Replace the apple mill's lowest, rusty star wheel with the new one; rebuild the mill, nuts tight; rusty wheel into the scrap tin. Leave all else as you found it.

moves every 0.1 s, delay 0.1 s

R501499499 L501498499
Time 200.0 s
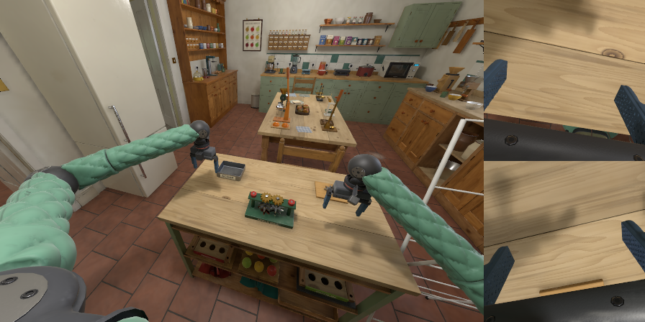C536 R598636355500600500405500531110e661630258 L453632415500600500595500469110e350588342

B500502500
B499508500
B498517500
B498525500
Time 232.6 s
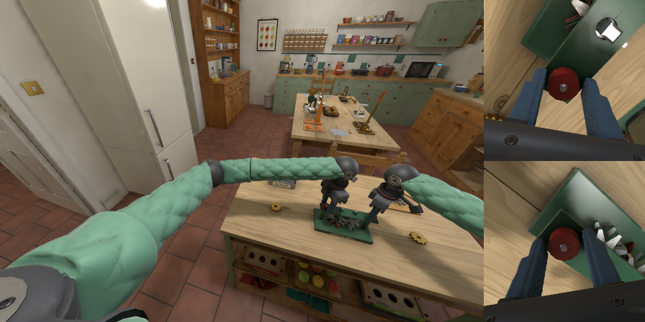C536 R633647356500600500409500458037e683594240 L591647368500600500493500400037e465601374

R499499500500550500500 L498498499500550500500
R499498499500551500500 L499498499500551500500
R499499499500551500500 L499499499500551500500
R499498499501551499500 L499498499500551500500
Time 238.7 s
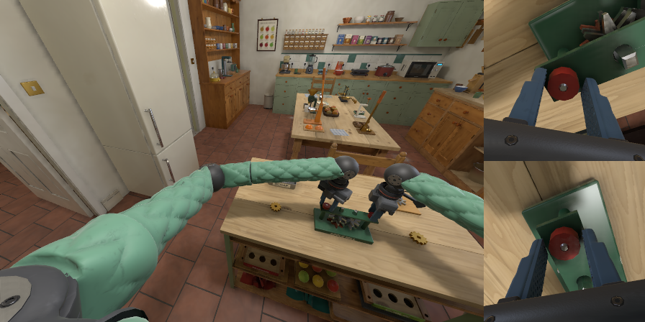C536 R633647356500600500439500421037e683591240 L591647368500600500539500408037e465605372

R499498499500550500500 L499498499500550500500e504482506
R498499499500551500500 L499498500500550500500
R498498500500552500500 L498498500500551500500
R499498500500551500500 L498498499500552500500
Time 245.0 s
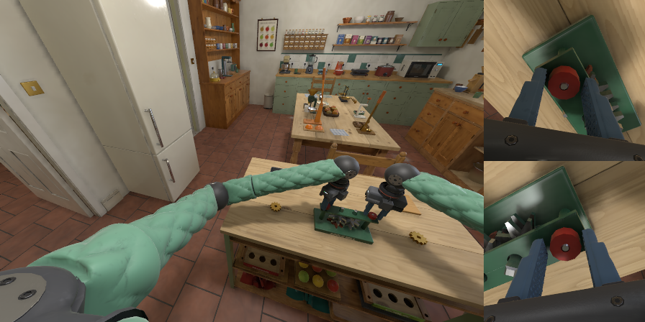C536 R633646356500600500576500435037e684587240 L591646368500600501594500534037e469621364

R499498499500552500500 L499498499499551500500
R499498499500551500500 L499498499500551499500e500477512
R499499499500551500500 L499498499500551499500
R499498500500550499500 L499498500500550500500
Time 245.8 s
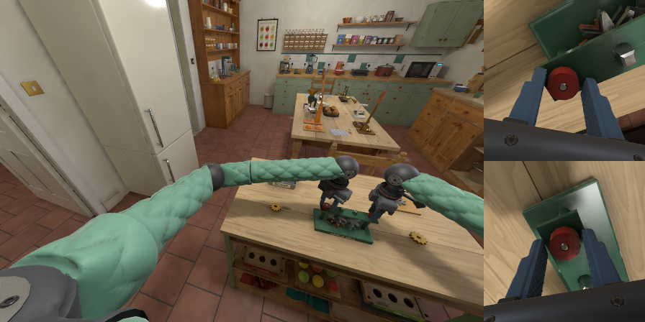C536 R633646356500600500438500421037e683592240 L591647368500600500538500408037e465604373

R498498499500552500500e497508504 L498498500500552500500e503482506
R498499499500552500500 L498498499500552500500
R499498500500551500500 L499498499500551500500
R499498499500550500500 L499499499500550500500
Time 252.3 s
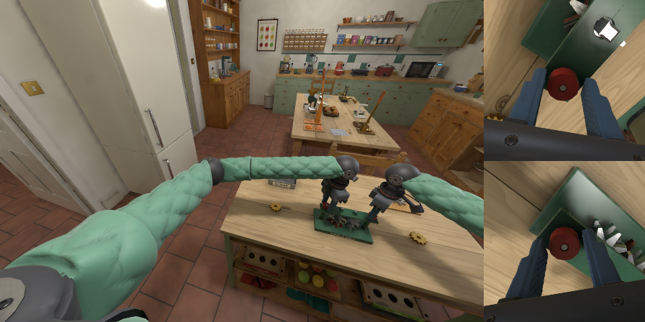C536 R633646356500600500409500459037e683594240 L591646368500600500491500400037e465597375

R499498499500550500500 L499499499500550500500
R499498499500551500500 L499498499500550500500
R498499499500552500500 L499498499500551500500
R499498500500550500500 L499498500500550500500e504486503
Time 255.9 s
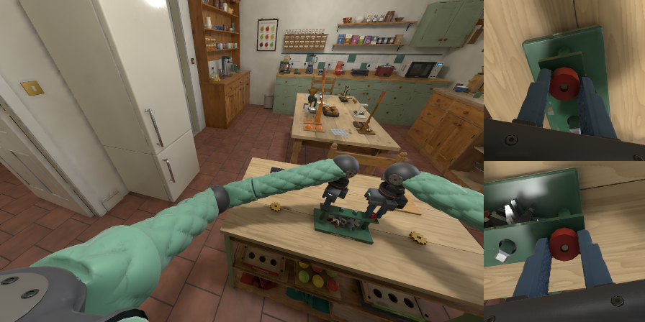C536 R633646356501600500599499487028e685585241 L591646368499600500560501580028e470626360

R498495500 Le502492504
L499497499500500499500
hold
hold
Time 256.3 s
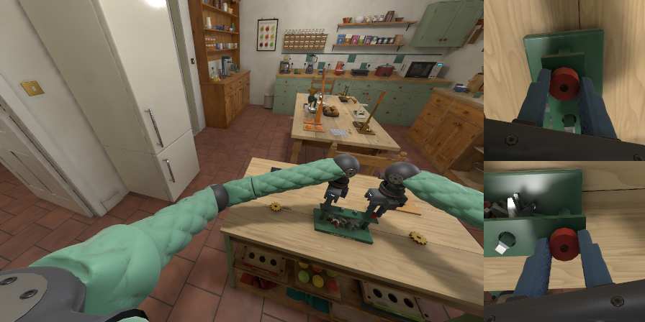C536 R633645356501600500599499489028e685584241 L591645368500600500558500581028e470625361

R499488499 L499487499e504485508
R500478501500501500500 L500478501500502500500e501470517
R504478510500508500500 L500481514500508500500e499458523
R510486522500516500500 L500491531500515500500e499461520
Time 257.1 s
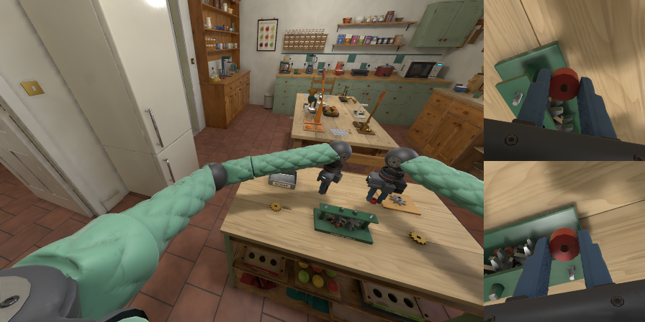C536 R643641375499600500590500456028e681585254 L593642391500600499581500559028e468604372

R522517544501520499500 L501515548501519499500
R521519543501520499500e480511541 L501518547501518499500
R521521542501519499500 L501524544501518500500
R521521542501519499500 L501529540501518500500
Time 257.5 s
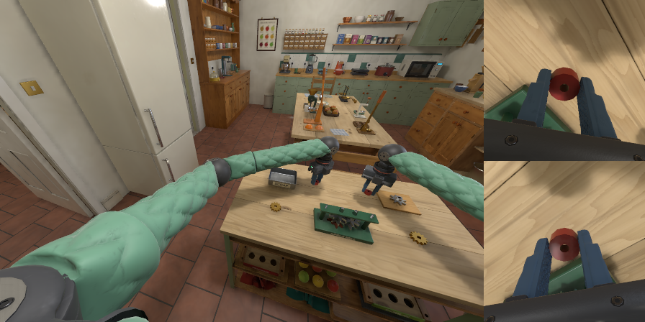C536 R652650394500600500573500432028e674589268 L594650412500600499594500535028e473600372

R522523543500520499500 L501537534501519499500
R522525542500521499500 L500541527501519499500
R520527540501520499500 L500537515501519500500
R518528537501520499500 L500529506501517500500
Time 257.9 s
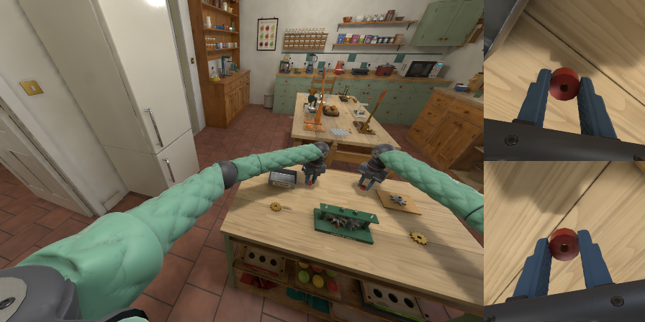C536 R662661412499600499550500413028e662594285 L594667424500600499600500507028e479603369

R513526526501519499500 L500517500501510500500
R508522516501518499500 L499508499
R504514506501512499500 L499501498
R500508501
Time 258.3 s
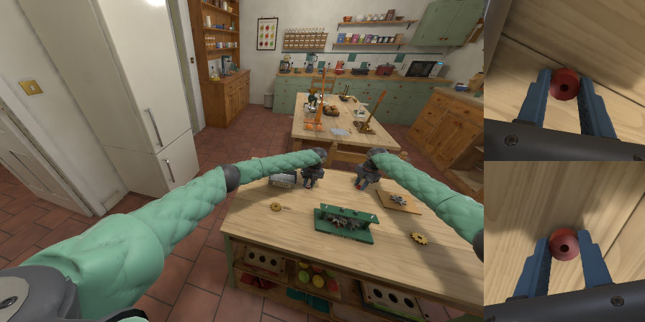C536 R666671420499600500527500404028e654598293 L594673424500600500600500498028e480605367

R499503499
hold
hold
hold
R498498499500500500530 L499498499500500499510
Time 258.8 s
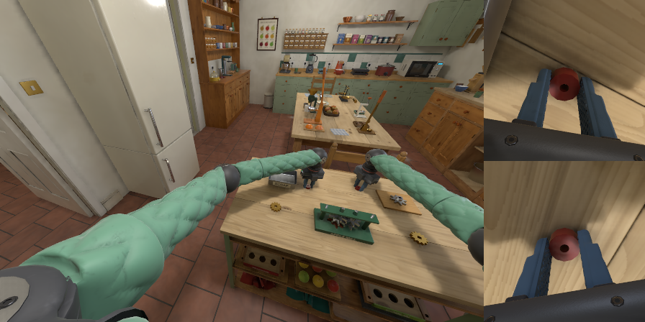C536 R666672421500600500527500404028e654598294 L595673424500600500600500498028e480605368

hold
R499498499
hold
hold
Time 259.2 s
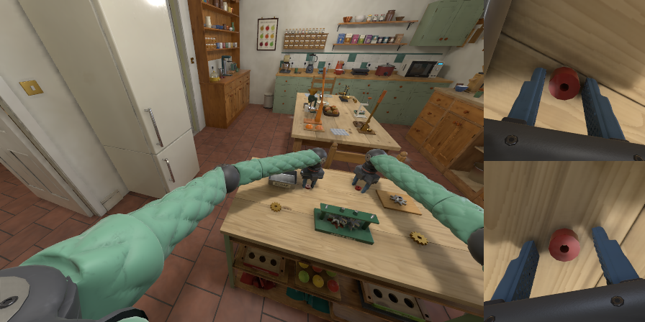C536 R666673420500600500527500404058e654598294 L595673424501600500600499498038e480605368

hold
R498494499e490497513 L498495499
R498488499 L498489499
R494479494500501499500 L494480495500501500500
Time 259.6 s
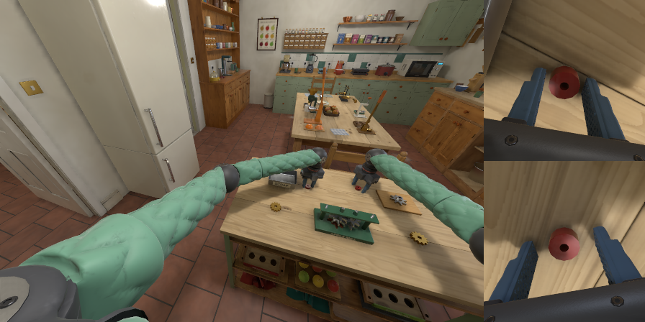C536 R666670420500600500527500404058e654596294 L594670424501600500600499498038e479604368

R485473484500503499500 L485470488
R477470474500506500500 L474466480500501500500
R470471468500509500500 L466468474500501500500
R466472464500510500500 L462472470499502500500e463500507
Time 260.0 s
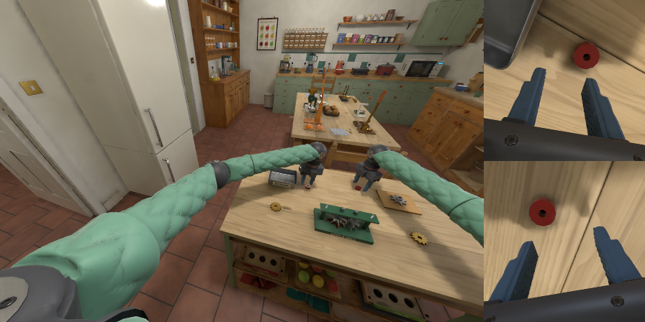C536 R656658409501600500517500401058e663595283 L583657415501600501600499496038e465604372

R464473462500511501500 L461474469499502500500e462499506
R464475462500511501500 L461476469499502500500e463500504
R464477461499511501500 L460479468499502501500
R465478462499511501500 L460480468499502501500
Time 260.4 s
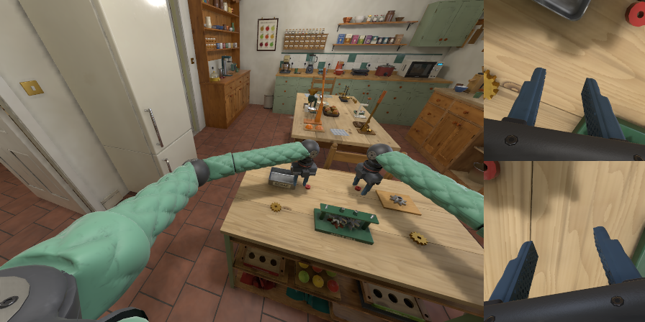C536 R643649395501600501503501400058e672594271 L569649404501600501600499494038e445604375

R463478460499511501500e509499483 L459481467499502500500
R462479459499511500500 L458481467499502500500
R463480460499510500500 L458482467499502500500e464499498
R462482460500510501500 L462486470499502500500
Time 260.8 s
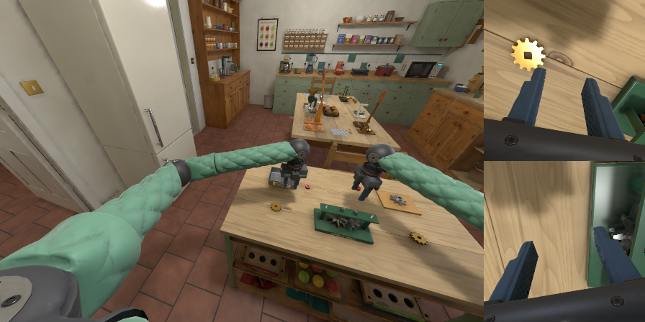C536 R628641378501600500487501401058e677593261 L552641390501600501600499491038e427604374

R461485459500511501500 L469492475
R466492463499510501500 L480497483499501501500
R473501472499508501500
R483506483499505500500
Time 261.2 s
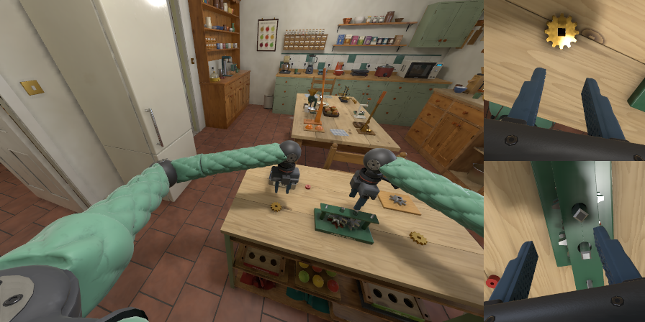C536 R615638364500600501473501404058e679594255 L544639383501600500599499489038e419604374

R493504492 L499499500
hold
hold
hold
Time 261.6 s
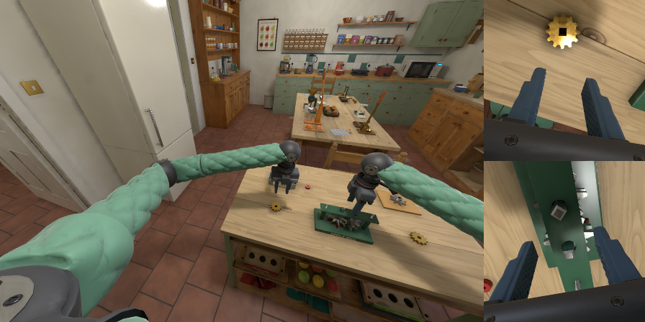C536 R613639362500600500472500404058e679595254 L543639383500600500599500489038e419604373

R498509499
R498520500 L499499499
R499524500
R499521500
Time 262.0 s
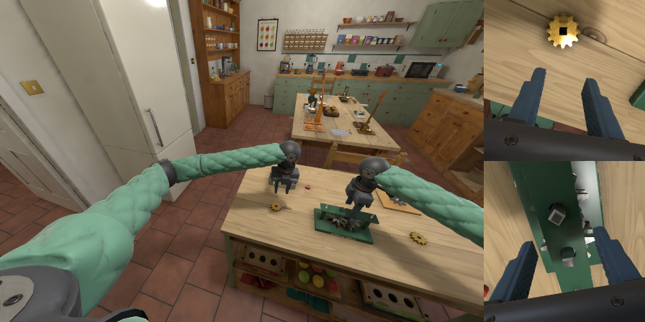C536 R613646362500600500471500404058e678598254 L544639383500600500599500489038e419604373

R498512499
hold
hold
R499498499500500500460 L499498499500500500503
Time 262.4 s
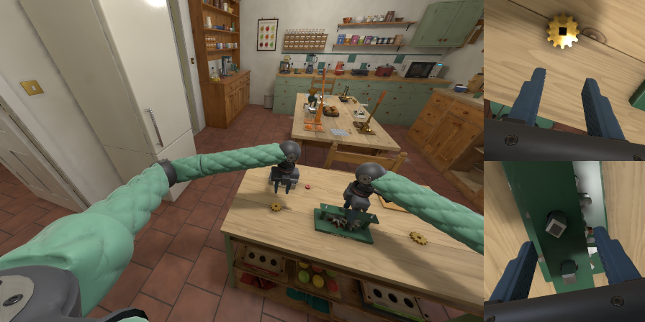C536 R613650362500600500472500404058e678599254 L543639383500600500599500489038e419604373

R499498500500500500460e499499504
R499498500500500500460 L499499500
R499498499500500500460
R499499499500500500490
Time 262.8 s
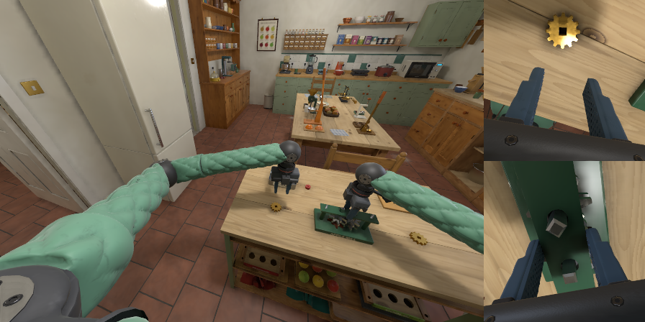C536 R613650362500600500472500404044e678598254 L544639383500600499599500489041e419604373

R499499499500500500490
R499496499500500500490 L501498498
R499480499 L510495496
R501463498 L521493492
R511461492 L534492488501500500500
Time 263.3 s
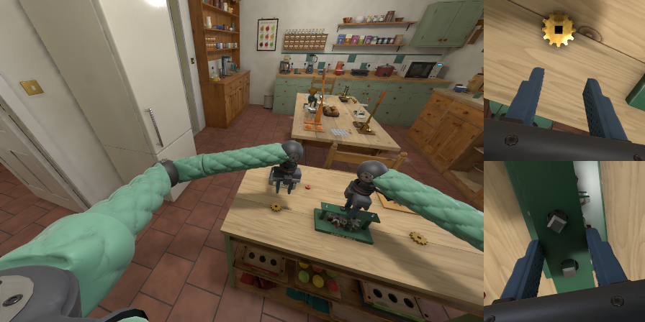C536 R613643361500600500472500404044e679596254 L549638381500600499599500489041e424604374

R525471484 L542494485
R537478477 L548495483e552500503
R544485474 L547497485e550499501
R546490472 L547498485e550500498
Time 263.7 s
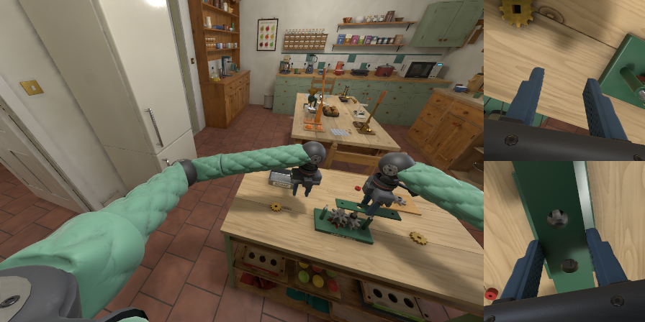C536 R627634353500600500472500404044e684588241 L568636375500600500599501489041e443603375

R547494472 L547499485e551501496
R546498472 L547499485e551501494
R547502472 L546500485e551500492
R547506472 L547500484e551499490
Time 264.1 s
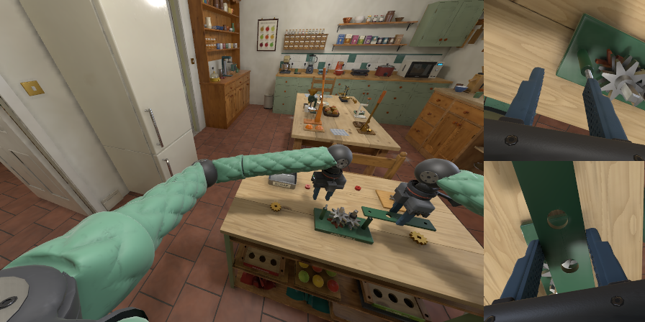C536 R648634342500600500472500404044e688581222 L588637370500600500599500489041e464603373

R546512472 L546502485e550499488
R542519473 L536503488e541499489
R539523476 L525504492
R534531479 L512502496
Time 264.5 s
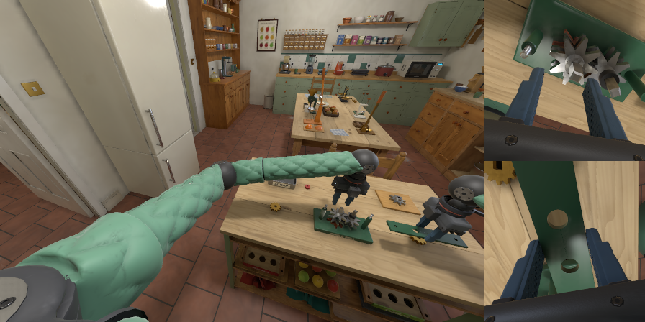C536 R666644331500600500472500404044e689576207 L604639365499600500599501489041e479603370

R529537482 L502500498
R522544485
R515546489
R508541494
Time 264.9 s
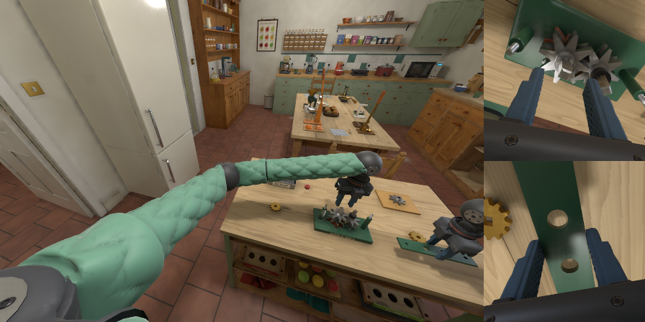C536 R677663325500600500472500404044e689577202 L605639365500600500599500489041e480603370

R503531497
R500518499 L499498499
R498507499
Re500503508
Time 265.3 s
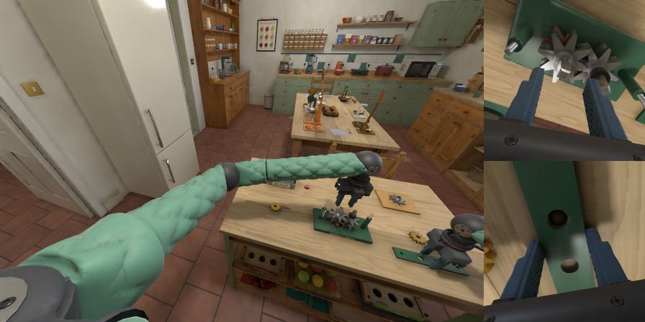C536 R678673324500600500472500404044e688581203 L605639365500600500599500489041e480603370

R498498499
hold
hold
hold
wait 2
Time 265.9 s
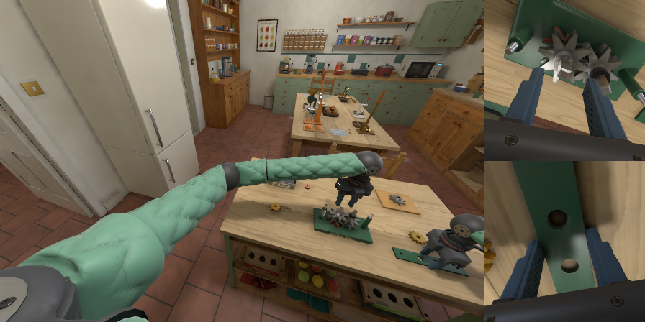C536 R678673324500600500471500404044e688580203 L605639365500600500599500489041e480603370

hold
L498499500
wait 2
L499498499
L499505499
L500519498
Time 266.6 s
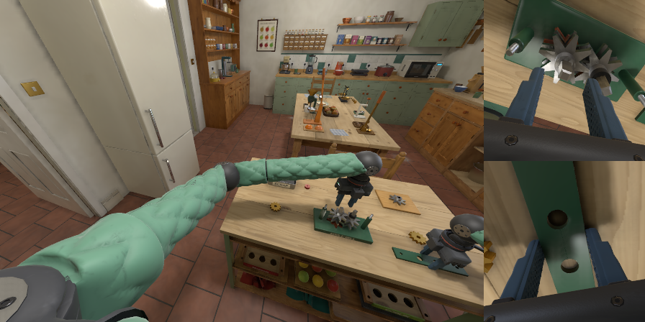C536 R678673324500600500471500404044e688580203 L605640365500600500599500489041e480604370

L500528498
L499529499
L498523499
hold
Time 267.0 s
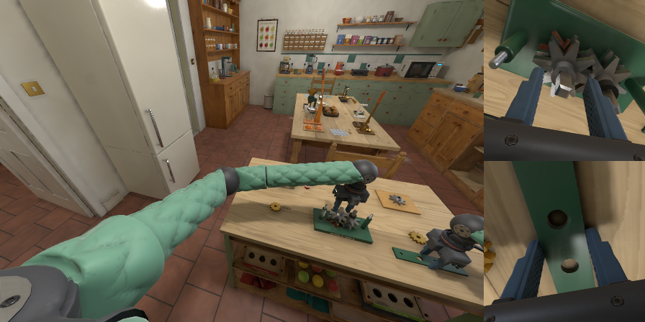C536 R678673324500600500471500404044e688580203 L606652364500600500599500489041e479610367

L499500500
hold
hold
R499497499
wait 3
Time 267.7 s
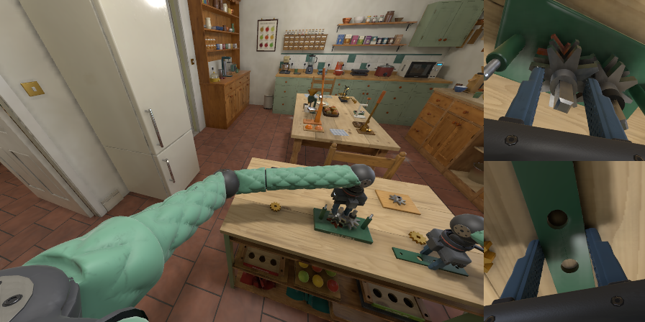C536 R678673324500600500472500404044e688580203 L606653365500600500599500489041e479610367

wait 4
R499498499500500500510 L499499499500500500460
R499498499500500500509
hold
L498498499
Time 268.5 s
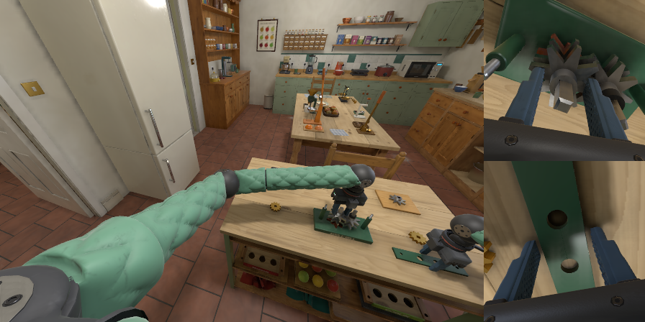C536 R678673324500600500472500404053e688580203 L606653365500600500599500489025e479610367

hold
hold
R498497500 L499495499
R498494500 L499485499
R498487501 L499473500
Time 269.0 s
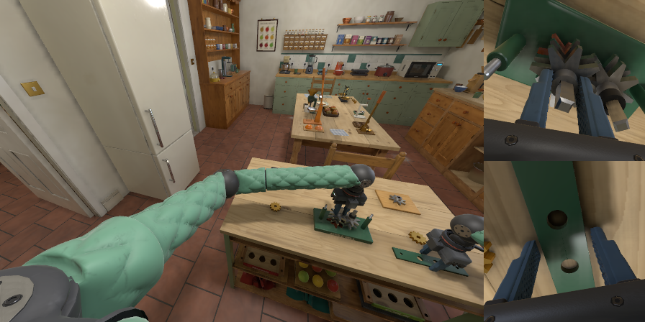C536 R678673324500600500472500404053e688580203 L605652364500600500599500489025e479609367

R492472504 L499462500
R484461508 L497457501
R475459513 L488462507
R468462518 L478473516e486482511
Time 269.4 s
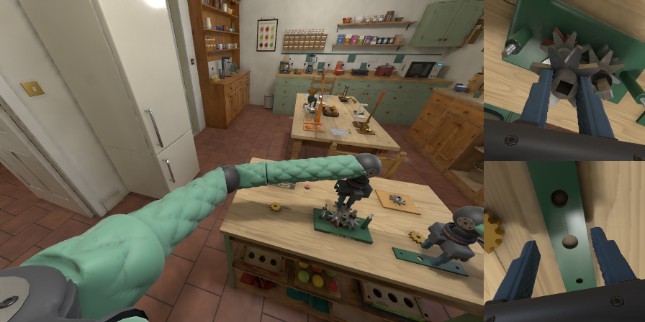C536 R674661327500600500471500404053e689578205 L605637365500600500599500489025e479603370

R463467522 L468484525e474474517
R461471524 L462493530e467479516
R458474524 L459500533e464491511
R458476524 L460506531e467500506
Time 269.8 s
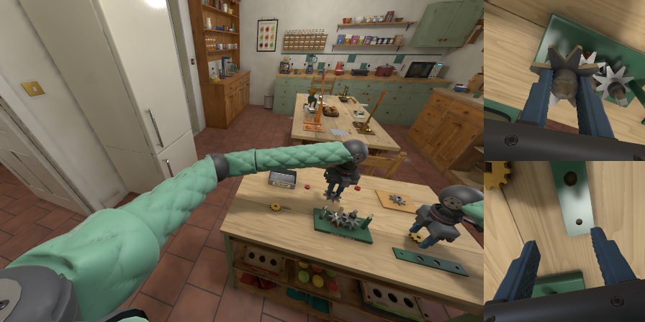C536 R658647336500600500472500404053e689581216 L591632376500600500599500489025e463595377

R458479524 L462511530
R457481525 L463516529500500500500
R455483525e491513546 L464522528
R456486525 L468527525
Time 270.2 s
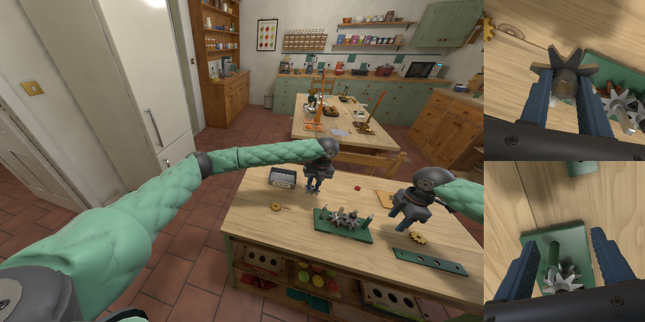C536 R641639347500600500472500404053e686586231 L575639389500600500599500489025e448598377

R454489526 L471533522
R457495525 L475537518
R466503519 L480542514e489516494
R478508512 L487542510e496516494
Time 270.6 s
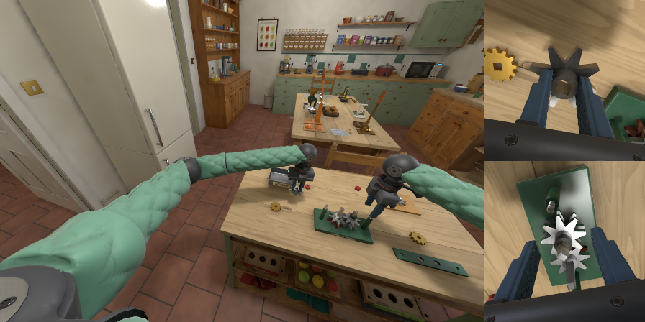C536 R623637358500600500472500404053e682592248 L564655398500600500599500489025e439604375

R489505505 L493536505e501517493
R496501501501500500500 L497525501e505512495
L498514499
L498507499
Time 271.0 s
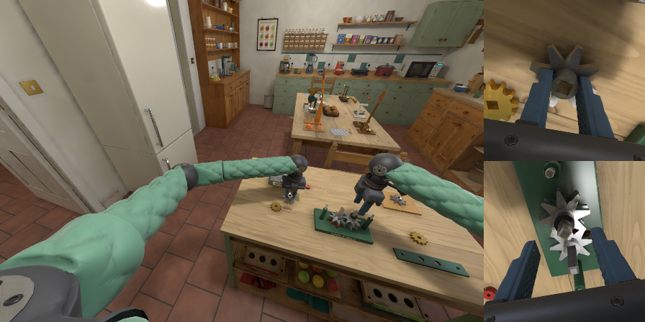C536 R619639360500600500471500404053e681593250 L562669400500600500599500489025e438609373

hold
L499499500
R499498499
hold
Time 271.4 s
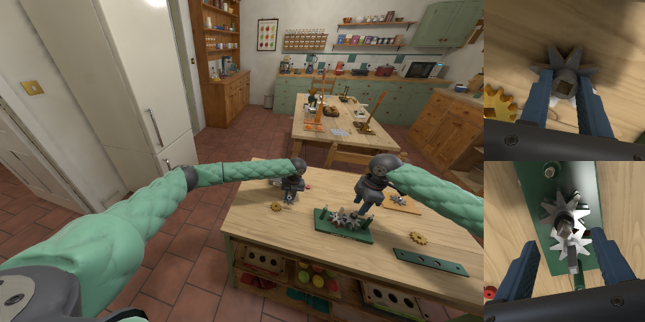C536 R619639360500600500471500404053e681593250 L562671401500600500599500489025e438609373

hold
R499501500500500500488
R499515500
R499531499
R499539499
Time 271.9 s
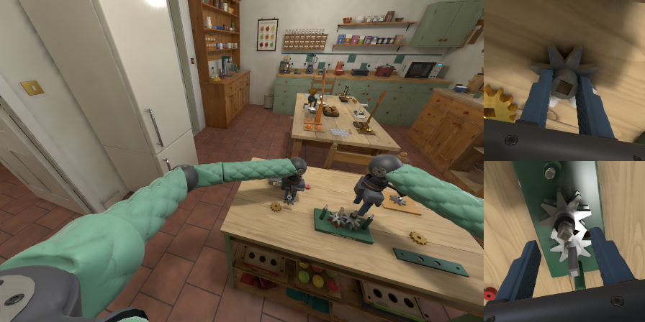C536 R619644360500600500471500404041e680596249 L562671401500600500599500489025e438609373

R499536499
R499520499
hold
R499498499
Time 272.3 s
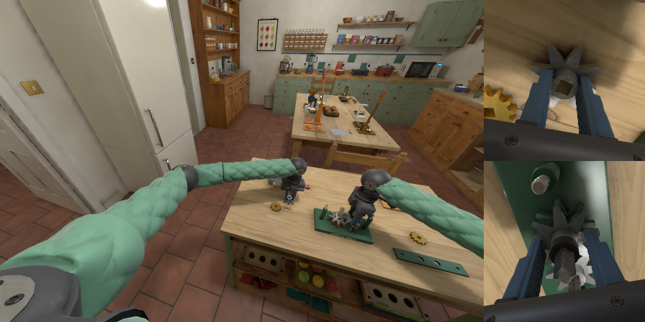C536 R619656360500600500471500404041e679600249 L562671401500600500599500489025e438609373

hold
R499498499500500500460 L499499499500500500515
hold
hold
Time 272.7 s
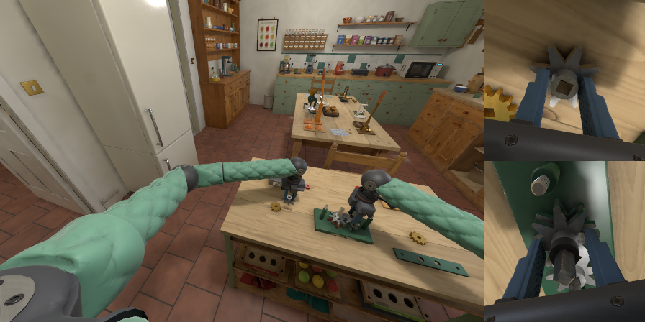C536 R619656360500600500472500404031e679600248 L562671401500600500599500489040e438609373

hold
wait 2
R499496499 L499497500
R499485500e500495507 L499491500
R499470500 L499482499
